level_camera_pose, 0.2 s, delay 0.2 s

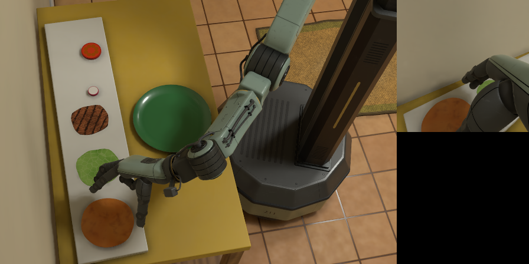R -85 1322 538, -38 82 -43, -79 -5 61, 115, tips 19 -13 147, 30 125 149, 8 126 150, -13 48 80. Camera 1423, 7 87 49, 100 -8 0
R479831385462582457421495561115t500500500i500500500m500500500r500500500

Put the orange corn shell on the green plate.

R477837379i499500500
